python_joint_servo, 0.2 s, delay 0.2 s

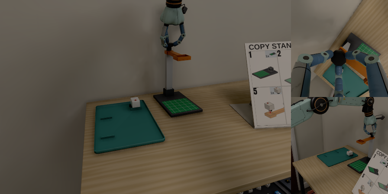R joints 7 55 36 1 64 168, 754 -89 261, 32 -4 -95, -94 -10 -32, 32, tips 0 -25 145, 18 12 143, -23 10 145. Torso joints 305. Base. Camera -3 222 355, 89 -23 -39, -26 -96 -4
arm.servo_j([0.118, 0.967, 0.622, 0.010, 1.122, 2.934])
arm.gripper.move(0.032)
arm.move_thumb(0.000, -0.025, 0.145)
arm.move_index(0.018, 0.012, 0.143)
arm.move_middle(-0.023, 0.010, 0.145)
torso.move(0.305)
base.move(0.000, 0.000, 0.000)

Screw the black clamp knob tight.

arm.servo_j([0.118, 0.971, 0.617, 0.011, 1.124, 2.934])
arm.gripper.move(0.014)
arm.move_thumb(0.000, -0.012, 0.141)
arm.move_index(0.006, 0.004, 0.138)
arm.move_middle(-0.007, 0.002, 0.138)
